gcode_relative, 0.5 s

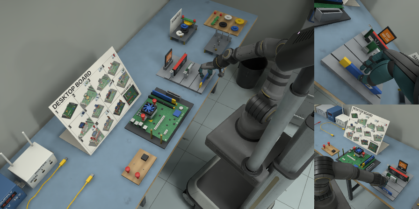R 420 -76 47, 0 0 -100, 96 29 0, 12, tips 13 27 105, 20 51 106, 5 52 106. Base. Camera -177 807 1157, 45 -41 -79, -67 -74 0

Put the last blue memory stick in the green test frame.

G91 G1 X0.1 Y-0.3 Z-3.3 A0.1 B0.0 C-0.5 S0.0
M100 (thumb) -0.3 2.6 -0.5
M100 (index) -0.1 -3.7 -0.8
M100 (middle) 0.0 -2.9 -0.7
